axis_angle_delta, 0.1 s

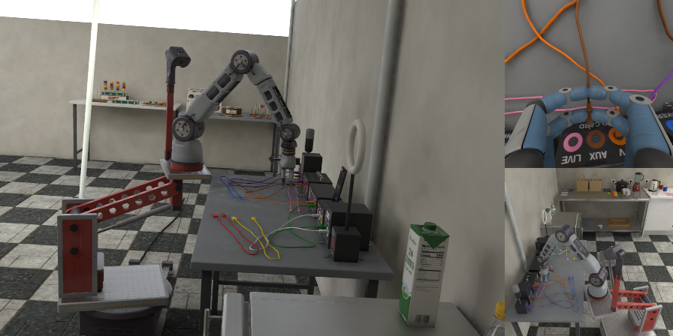R 711 -288 853, 4 5 -100, 33 94 7, 0, tips 18 -7 131, 18 6 131, -18 10 130, -18 -10 130. Base. Camera -94 -2401 1420, 28 94 -21, 96 -27 7

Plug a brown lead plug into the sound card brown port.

position: 1.8 -0.1 -0.7; rotation: 0.06 -0.11 0.99 4.0; thumb: 0.1 1.6 -1.2; index: 0.0 -2.3 -1.8; middle: 0.0 -2.2 -1.6; ring: 0.0 2.3 -1.6
base: 0.0 0.0 0.0
